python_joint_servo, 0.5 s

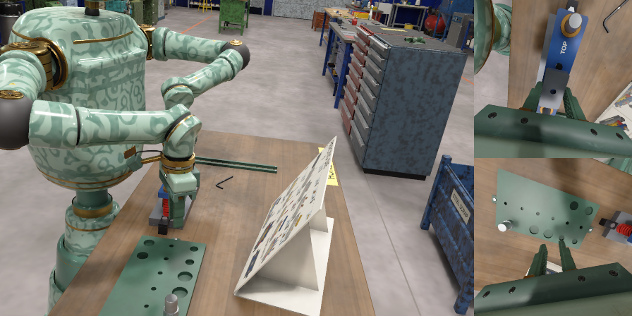R joints 92 55 -97 107 117 -99 38, 442 -275 164, 0 0 -100, -70 71 0, 23. L joints 94 11 -104 118 111 -92 60, 299 -5 141, 0 0 -100, 96 26 0, 40. Torso joints 420. Base. Camera 786 -957 663, -28 87 -42, 94 34 9
right.servo_j([1.607, 0.967, -1.687, 1.875, 2.049, -1.737, 0.669])
right.gripper.move(0.023)
left.servo_j([1.647, 0.186, -1.821, 2.051, 1.943, -1.607, 1.050])
left.gripper.move(0.040)
torso.move(0.420)
base.move(0.000, 0.000, 0.000)

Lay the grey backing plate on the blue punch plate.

left.servo_j([1.626, 0.190, -1.823, 2.047, 1.920, -1.607, 1.048])
left.gripper.move(0.029)
